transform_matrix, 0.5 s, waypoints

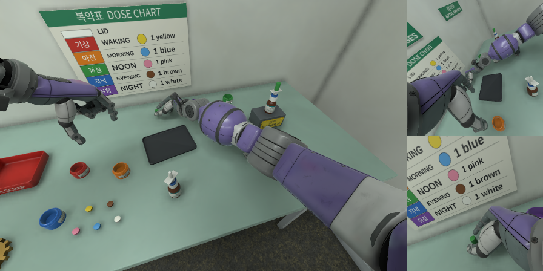R 741 6 879, 26 80 -54, 95 -31 0, 14, tips 15 26 124, 15 67 126, 6 44 75, -10 40 66. L 491 133 1053, 0 0 -100, -69 72 0, 47, tips 15 -4 125, 15 -89 125, 6 -44 74, -10 -40 66. Base. Head -16 47. Camera 160 -22 1321, 65 -19 -73, -28 -96 0
right matrix: 0.166 0.951 0.262 0.741 0.510 -0.310 0.802 0.006 0.844 0.001 -0.537 0.879; gripper: 0.014; thumb: 0.015 0.026 0.124; index: 0.015 0.067 0.126; middle: 0.006 0.044 0.075; ring: -0.010 0.040 0.066
left matrix: -0.723 -0.691 0.002 0.491 -0.691 0.723 -0.003 0.133 0.001 -0.003 -1.000 1.053; gripper: 0.047; thumb: 0.015 -0.004 0.125; index: 0.015 -0.089 0.125; middle: 0.006 -0.044 0.074; ring: -0.010 -0.040 0.066
base: 0.000 0.000 0.000
head: -0.279 0.825

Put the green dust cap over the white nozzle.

right matrix: 0.166 0.950 0.263 0.742 0.511 -0.311 0.801 0.008 0.843 0.001 -0.538 0.874; gripper: 0.010; thumb: 0.015 0.030 0.124; index: 0.015 0.062 0.126; middle: 0.006 0.043 0.075; ring: -0.010 0.040 0.067
left matrix: -0.723 -0.691 0.001 0.491 -0.691 0.723 -0.004 0.133 0.001 -0.004 -1.000 1.052; thumb: 0.015 -0.005 0.125
head: -0.278 0.824
